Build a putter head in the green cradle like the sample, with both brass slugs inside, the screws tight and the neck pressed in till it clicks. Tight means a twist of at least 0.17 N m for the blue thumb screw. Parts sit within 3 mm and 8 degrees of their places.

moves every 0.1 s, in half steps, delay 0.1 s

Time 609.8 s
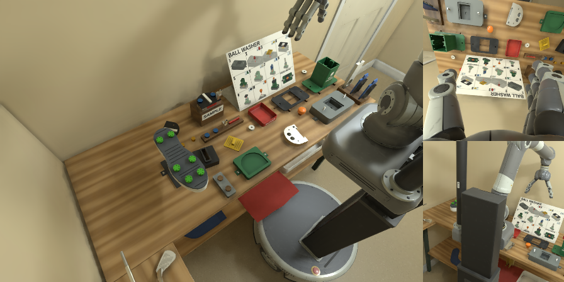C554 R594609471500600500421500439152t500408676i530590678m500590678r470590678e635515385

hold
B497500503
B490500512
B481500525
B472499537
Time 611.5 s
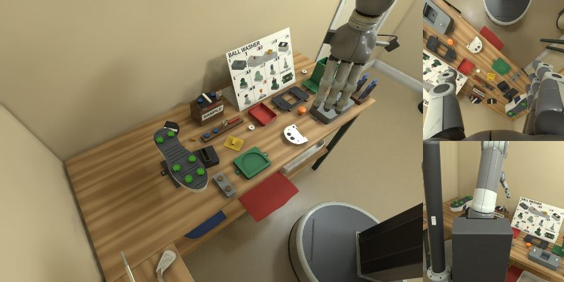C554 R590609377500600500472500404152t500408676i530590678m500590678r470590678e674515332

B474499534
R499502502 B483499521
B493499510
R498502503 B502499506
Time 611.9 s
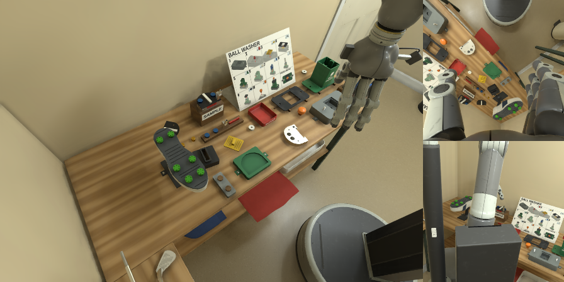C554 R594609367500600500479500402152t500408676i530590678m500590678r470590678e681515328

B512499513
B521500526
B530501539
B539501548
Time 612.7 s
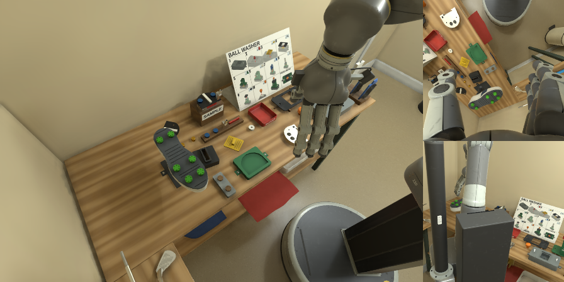C554 R551609339500600500504500400152t500408676i530590678m500590678r470590678e645515323

R499500497 B565505575
B567505578
B567505576
B566505575
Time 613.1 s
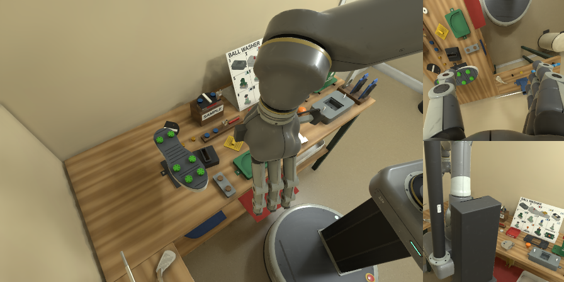C554 R518609303500600500527500404152t500408676i530590678m500590678r470590678e614515309

B563505572
B559505566
B555504560
B549503552
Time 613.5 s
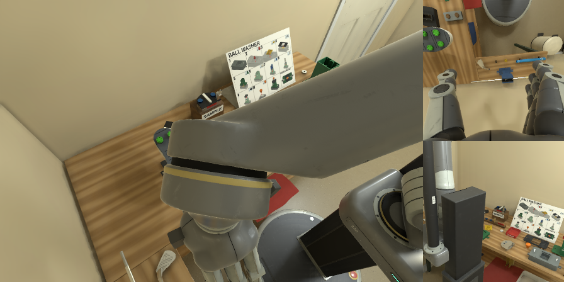C554 R498609265500600500547500412152t500408676i530590678m500590678r470590678e590515292

B541503545
R502498504 B533502537
B525502525
B515501515
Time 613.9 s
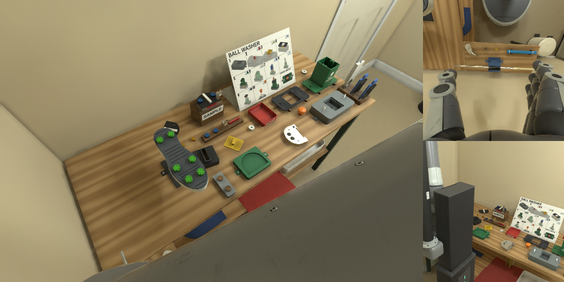C554 R489609242500600500558500418152t500408676i530590678m500590678r470590678e577515279

R501500506
B501501497
B501501489
B502501480
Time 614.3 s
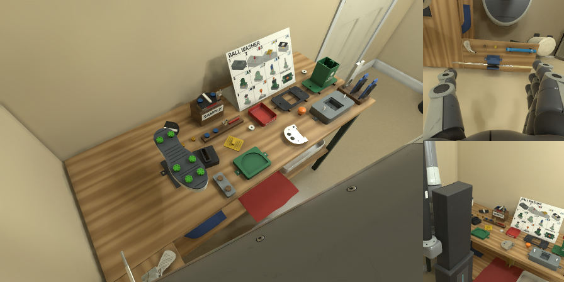C554 R488609243500600500557500418152t500408676i530590678m500590678r470590678e576515278

B503501471
R499500502 B504501463
B504501454
R499500502 B505501447
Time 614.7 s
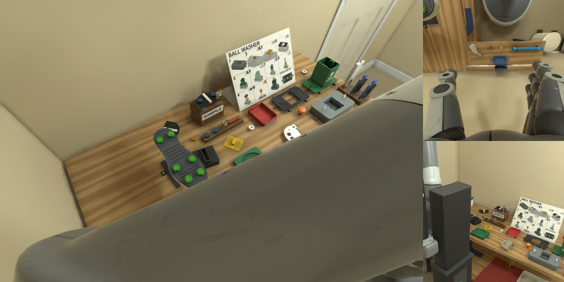C554 R482609256500600500547500412152t500408676i530590678m500590678r470590678e574515282

B506501441
B507501435
B507501429
B508501424
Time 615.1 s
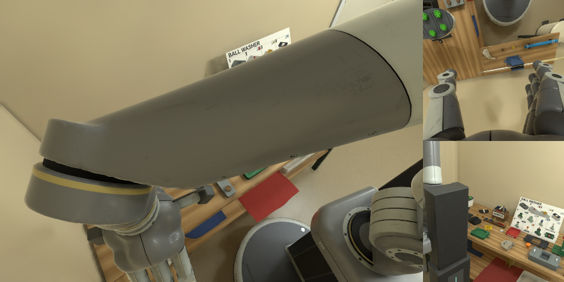C554 R476609281500600500529500404152t500408676i530590678m500590678r470590678e571515288

B508500421
B508500418
B509500417
B509500418
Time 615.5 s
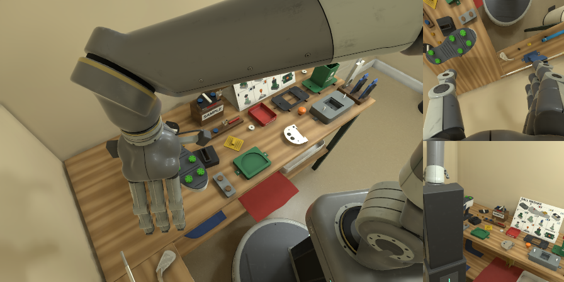C554 R475609312500600500506500400152t500408676i530590678m500590678r470590678e569515296

R499500502 B509500418
B508500419
B508500421
B508501426
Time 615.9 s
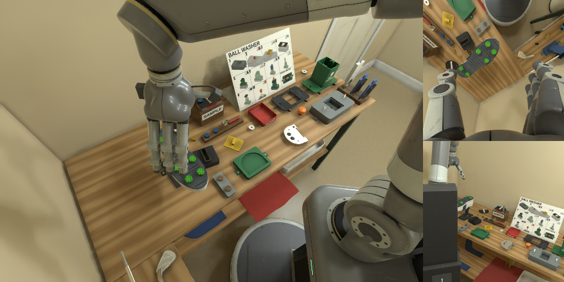C554 R482609343500600500482500402152t500408676i530590678m500590678r470590678e570515304

B508501431
R499500497 B507501436
B507501441
B506501449
